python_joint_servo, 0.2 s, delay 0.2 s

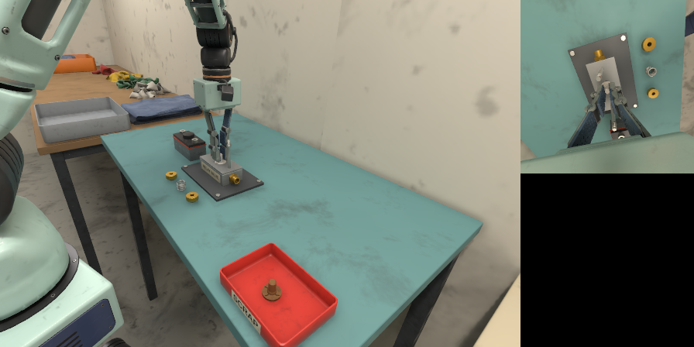R joints 26 31 43 104 -25 55 -42, 500 63 923, 0 0 -100, -94 34 0, 11. Torso joints 307. Base. Camera -9 -376 1220, 75 46 -47, 54 -84 3
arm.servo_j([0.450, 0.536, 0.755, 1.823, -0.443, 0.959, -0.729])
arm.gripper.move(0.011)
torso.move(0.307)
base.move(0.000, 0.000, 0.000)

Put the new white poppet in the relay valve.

arm.servo_j([0.450, 0.535, 0.755, 1.824, -0.443, 0.959, -0.730])
arm.gripper.move(0.032)
